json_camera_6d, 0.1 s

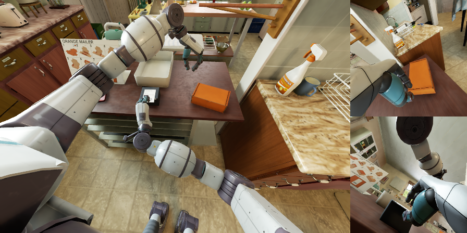R -176 -72 707, 0 -42 91, -2 -91 -42, 27, tips 21 34 153, 30 82 155, 6 82 154. L 93 -290 687, -4 60 80, -100 -5 -2, 12, tips 21 -42 153, 29 -74 154, 6 -75 154. Base. Head 18 55. Camera 625, 0 -57 -82
{"right": {"position": [-0.176, -0.072, 0.707], "rotation": [-1.000, 0.020, 0.011, -0.023, -0.906, -0.423], "gripper": 0.027, "thumb": [0.021, 0.034, 0.153], "index": [0.030, 0.082, 0.155], "middle": [0.006, 0.082, 0.154]}, "left": {"position": [0.093, -0.290, 0.687], "rotation": [-0.031, 0.800, -0.599, -0.999, -0.051, -0.017], "gripper": 0.012, "thumb": [0.021, -0.042, 0.153], "index": [0.029, -0.074, 0.154], "middle": [0.006, -0.075, 0.154]}, "base": [0.000, 0.000, 0.000], "head": [0.316, 0.959]}

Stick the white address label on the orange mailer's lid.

{"right": {"position": [-0.176, -0.074, 0.713], "rotation": [-1.000, 0.020, 0.012, -0.023, -0.898, -0.440], "gripper": 0.027, "thumb": [0.022, 0.034, 0.154], "index": [0.030, 0.082, 0.155], "middle": [0.006, 0.082, 0.155]}, "left": {"position": [0.093, -0.290, 0.687], "rotation": [-0.031, 0.800, -0.599, -0.999, -0.051, -0.017], "gripper": 0.012, "thumb": [0.021, -0.041, 0.153], "index": [0.029, -0.074, 0.154], "middle": [0.006, -0.075, 0.154]}, "base": [0.000, 0.000, 0.000], "head": [0.316, 0.959]}
